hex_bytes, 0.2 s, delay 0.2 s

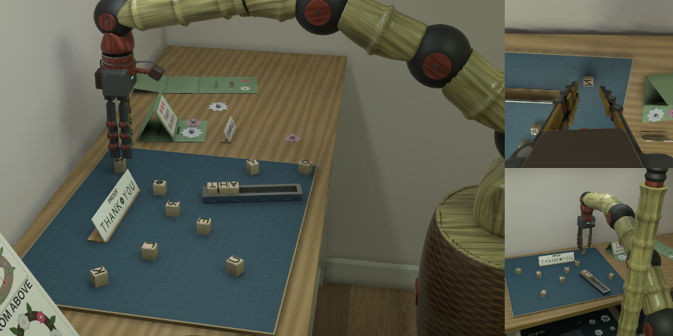R -267 737 1494, -1 100 0, 10 0 100, 44. Base. Camera 811, 0 47 88, 100 -1 0

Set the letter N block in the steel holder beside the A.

83E7F787C8007FF80EB99800800800
